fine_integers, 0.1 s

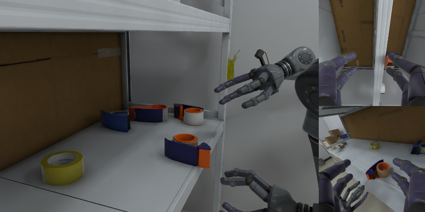R 550 -190 1171, 70 62 -37, 60 -78 -16, 112, tips 22 -65 176, 22 66 176, -22 65 176, -22 -65 176. L 529 -61 908, 99 -11 0, 0 0 100, 85, tips 22 53 176, 22 -52 176, -22 -52 176, -22 52 176. Camera 449 646 1359, 37 -89 -26, -92 -38 0
54957,-19031,117062,-21766,-6147,-13804,11196,2220,-6550,17560,2211,6566,17645,-2211,6526,17632,-2211,-6543,17606,52915,-6138,90780,12616,11285,11321,8519,2211,5257,17621,2211,-5182,17613,-2211,-5185,17612,-2211,5174,17611

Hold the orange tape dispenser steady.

54945,-19031,117096,-21765,-6141,-13808,11258,2219,-6566,17557,2211,6667,17639,-2211,6563,17629,-2211,-6593,17540,52917,-6153,90776,12621,11277,11327,8568,2211,5243,17621,2211,-5214,17615,-2211,-5215,17614,-2211,5203,17613
